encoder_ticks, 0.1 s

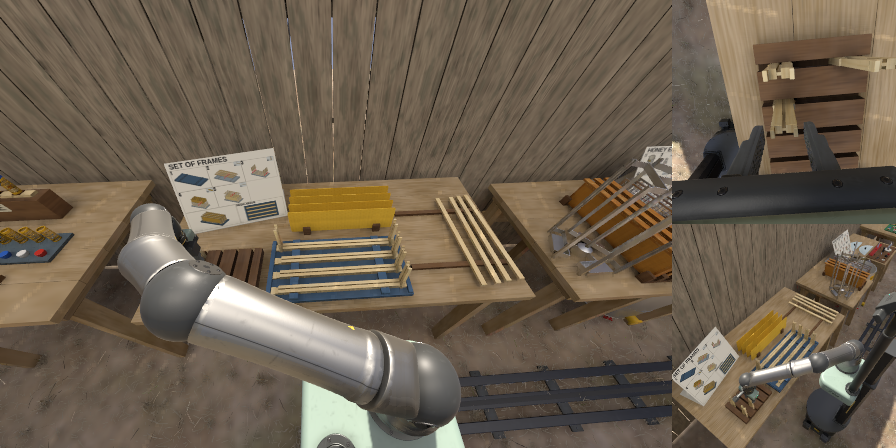R joints -78 60 -40 65 36 67 129, 390 561 135, 0 0 -100, 100 0 0, 41. Torso joints 572. Base. Camera 9 145 761, 64 -4 -77, -6 -100 0
1164,2725,1599,2792,2463,2809,3512,41,572,0,0,2048

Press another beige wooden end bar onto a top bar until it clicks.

1167,2746,1610,2800,2470,2779,3507,41,572,0,0,2048
